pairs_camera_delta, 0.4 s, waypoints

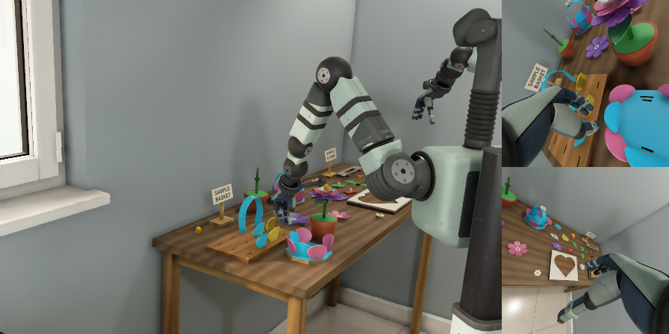R 579 -161 1825, -5 97 24, -28 -25 93, 81, tips 13 -10 103, 18 89 104, 3 90 105, -11 90 102. L 110 164 1648, 5 99 11, 39 8 -92, 19, tips 13 -23 104, 19 -55 105, 5 -55 105, -8 -34 55. Base. Camera 653, 5 -97 -24

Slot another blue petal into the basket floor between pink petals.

R: position x=+0 y=+0 z=+0 | L: position x=-21 y=+2 z=-8 rotation rx=-3.6 ry=+49.7 rz=+13.2 grip=+1 thumb thumb_x=+0 thumb_y=+0 thumb_z=+0 index index_x=+0 index_y=+0 index_z=+0 middle middle_x=+0 middle_y=+0 middle_z=+0 ring ring_x=+0 ring_y=+0 ring_z=+0 | base forward=+0 left=+0 turn_left=+0.0
